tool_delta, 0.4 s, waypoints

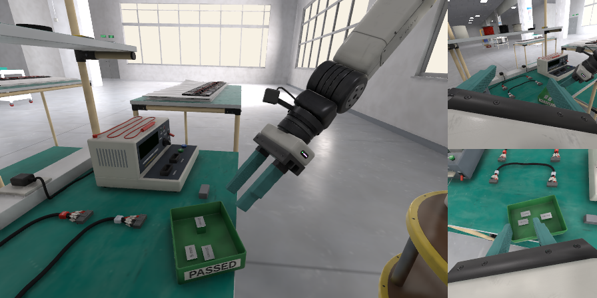R 34 228 342, -63 75 -20, -30 0 95, 47. L 125 39 42, -81 7 58, 57 34 75, 110. Camera 365, 1 37 93, 100 -3 0

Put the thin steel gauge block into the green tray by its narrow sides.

done
